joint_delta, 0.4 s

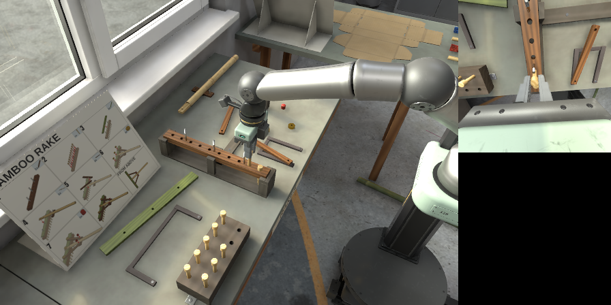R joints 41 49 -45 77 35 67 1, 279 -565 143, 0 -1 -100, -100 0 0, 14. Torso joints 475. Camera 932 -272 878, -61 -34 -72, -48 88 0

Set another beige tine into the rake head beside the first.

R502528512525525451481511
